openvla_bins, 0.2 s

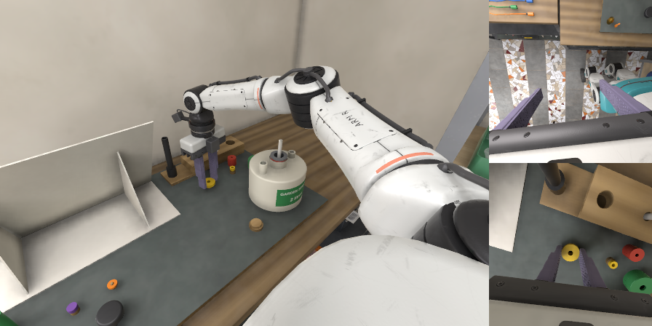R -112 53 739, 0 82 57, 61 -45 65, 39. L -337 254 -133, 0 82 57, 62 -45 64, 128. Base. Head -51 35. Camera 503, 0 -82 -57

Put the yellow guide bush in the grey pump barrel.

128 128 128 128 128 128 69 128 128 128 128 128 128 255 128 128 128 128 128
